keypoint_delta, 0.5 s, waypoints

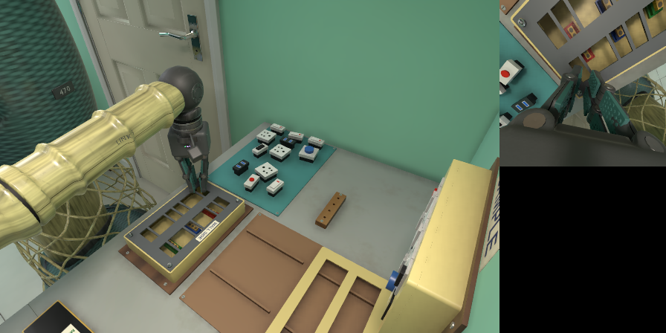R -142 482 535, 0 100 -3, -100 0 -2, 14. Camera 1321, -2 64 77, 100 4 0

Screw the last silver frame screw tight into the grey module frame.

R511473510505500505497499496
